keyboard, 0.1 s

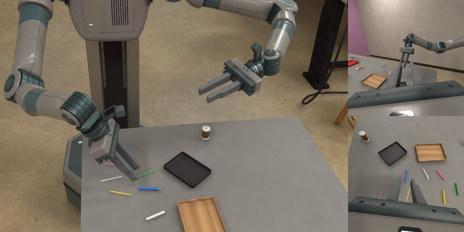R -76 839 794, 54 84 0, -2 1 -100, 32. L 130 689 977, -82 13 -56, -57 -12 81, 29. Camera 916, 3 62 78, 100 -5 0

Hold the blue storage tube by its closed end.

-
